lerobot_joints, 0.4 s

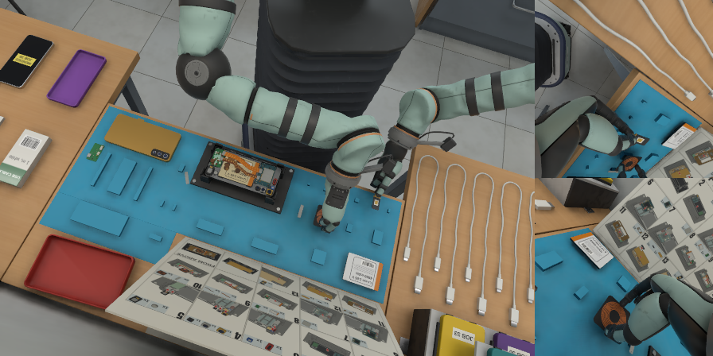R joints 49 21 -66 88 48 -107 129, 475 -52 32, -3 1 -100, 92 -38 -4, 20, tips 13 17 104, 13 62 106, 6 37 53. L joints 69 38 -117 108 -1 -60 -43, 431 65 40, 86 -51 -6, 9 4 99, 0, tips 14 -35 104, 14 -44 105, 5 -38 52. Torso joints 307. Base. Camera 647 -244 724, -36 10 -93, 7 99 8
{"right_j1.pos": 48.7, "right_j2.pos": 20.9, "right_j3.pos": -66.1, "right_j4.pos": 87.6, "right_j5.pos": 48.3, "right_j6.pos": -107.5, "right_j7.pos": 128.6, "right_grip.pos": 25, "right_thumb_x.pos": 12.6, "right_thumb_y.pos": 17.2, "right_thumb_z.pos": 104.4, "right_index_x.pos": 12.6, "right_index_y.pos": 62.2, "right_index_z.pos": 105.5, "right_middle_x.pos": 5.6, "right_middle_y.pos": 37.4, "right_middle_z.pos": 53.2, "left_j1.pos": 68.6, "left_j2.pos": 38.3, "left_j3.pos": -117.1, "left_j4.pos": 107.8, "left_j5.pos": -0.9, "left_j6.pos": -60.2, "left_j7.pos": -43.0, "left_grip.pos": 0, "left_thumb_x.pos": 13.6, "left_thumb_y.pos": -34.6, "left_thumb_z.pos": 103.7, "left_index_x.pos": 14.4, "left_index_y.pos": -43.9, "left_index_z.pos": 105.2, "left_middle_x.pos": 5.5, "left_middle_y.pos": -37.9, "left_middle_z.pos": 52.3, "t1.pos": 307.0, "forward.pos": 0.0, "left.pos": 0.0, "turn_left.pos": 0.0}

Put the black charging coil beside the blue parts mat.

{"right_j1.pos": 48.1, "right_j2.pos": 21.7, "right_j3.pos": -66.5, "right_j4.pos": 88.5, "right_j5.pos": 46.5, "right_j6.pos": -105.6, "right_j7.pos": 129.0, "right_grip.pos": 6, "right_thumb_x.pos": 13.0, "right_thumb_y.pos": 27.2, "right_thumb_z.pos": 102.6, "right_index_x.pos": 13.7, "right_index_y.pos": 50.8, "right_index_z.pos": 103.5, "right_middle_x.pos": 5.6, "right_middle_y.pos": 37.5, "right_middle_z.pos": 53.1, "left_j1.pos": 68.6, "left_j2.pos": 38.3, "left_j3.pos": -117.1, "left_j4.pos": 107.8, "left_j5.pos": -0.9, "left_j6.pos": -60.2, "left_j7.pos": -43.0, "left_grip.pos": 0, "left_thumb_x.pos": 14.7, "left_thumb_y.pos": -43.4, "left_thumb_z.pos": 100.3, "left_index_x.pos": 15.8, "left_index_y.pos": -34.0, "left_index_z.pos": 101.2, "left_middle_x.pos": 5.5, "left_middle_y.pos": -37.9, "left_middle_z.pos": 52.2, "t1.pos": 307.0, "forward.pos": 0.0, "left.pos": 0.0, "turn_left.pos": 0.0}
